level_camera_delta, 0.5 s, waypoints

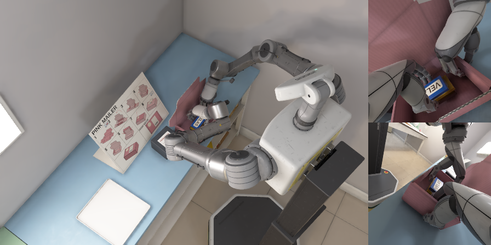R 142 1722 1160, -4 100 -6, -49 -7 -87, 5, tips 16 37 134, 25 58 135, 7 58 135, -11 56 132. L 93 1697 1065, 0 100 0, 83 0 -56, 54, tips 13 -15 134, 25 -86 136, 6 -86 135, -11 -87 131. Base. Camera 2527, 1 85 53, 100 -1 0

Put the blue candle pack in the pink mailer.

R500500500500500500495t494519493i497489496m500497498r500497499 L503467499500500500499t500500500i500500500m500500500r500499500 B500500500
